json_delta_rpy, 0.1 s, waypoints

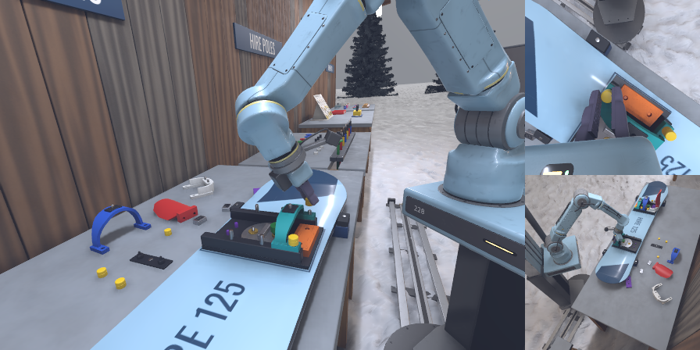R 498 -18 119, -49 -5 -87, -11 99 1, 16. Base. Camera 715 425 325, -25 -92 -30, -96 28 -7

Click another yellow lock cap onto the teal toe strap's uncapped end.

{"arm": {"position": {"x": 0.2, "y": 1.0, "z": -15.2}, "rotation": {"roll": -0.1, "pitch": 0.3, "yaw": -0.3}, "grip": 0.12}, "base": {"forward": -0.1, "left": -0.2, "turn_left": -0.1}}
